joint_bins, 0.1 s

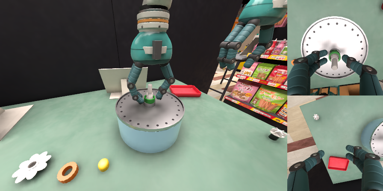R joints 72 87 -49 115 97 -92 -44, 420 -330 195, 0 0 -100, 0 100 0, 55, tips 0 -36 146, 12 35 147, -12 35 147. L joints 106 24 -84 89 -87 80 -3, 417 -77 117, 0 0 -100, 0 -100 0, 36, tips 0 26 145, 12 -27 146, -12 -28 146. Torso joints 459. Base. Head -11 30. Camera 196 -17 250, 85 -16 -50, -19 -98 0

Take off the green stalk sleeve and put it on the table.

128 128 128 128 128 128 128 111 128 128 128 128 128 128 128 128 128 128 128 128 128 128 128 128 78 128 128 128 128 128 128 128 128 128 128 128 128 128 128 128
